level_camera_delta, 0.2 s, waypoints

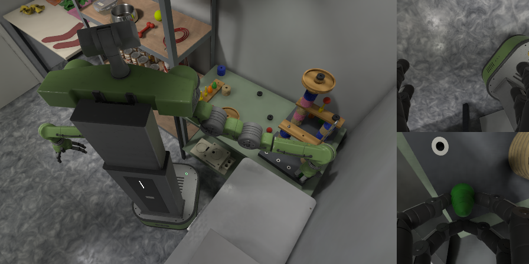R 492 1151 461, 0 100 0, 90 0 44, 24, tips 18 -19 145, 18 20 146, -18 5 142, -18 -5 142. L -791 1240 657, 0 100 0, 91 0 40, 126, tips 18 74 147, 18 -74 147, -18 -74 147, -18 74 147. Base. Camera 1942, -3 84 54, 100 3 0

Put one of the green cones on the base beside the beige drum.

R500499500500500500512t500492500i500507501m500509502r500491502 L500500500500501500500 B500500501
